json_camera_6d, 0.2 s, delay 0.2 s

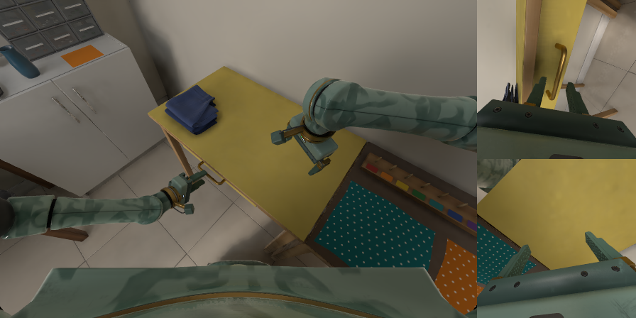R 172 -14 496, 7 38 92, -45 -81 37, 108. L -136 71 663, 59 -36 73, -28 75 60, 40. Base. Head 0 58. Camera 1306, 0 -53 -85
{"right": {"position": [0.172, -0.014, 0.496], "rotation": [-0.888, 0.443, -0.120, -0.454, -0.811, 0.368], "gripper": 0.108}, "left": {"position": [-0.136, 0.071, 0.663], "rotation": [0.759, 0.557, -0.337, -0.285, 0.749, 0.598], "gripper": 0.040}, "base": [0.000, 0.000, 0.000], "head": [-0.001, 1.011]}

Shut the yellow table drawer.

{"right": {"position": [0.172, -0.015, 0.496], "rotation": [-0.888, 0.443, -0.119, -0.454, -0.811, 0.368], "gripper": 0.108}, "left": {"position": [-0.172, 0.088, 0.613], "rotation": [0.758, 0.559, -0.336, -0.284, 0.746, 0.602], "gripper": 0.084}, "base": [0.000, 0.000, 0.000], "head": [-0.001, 1.011]}
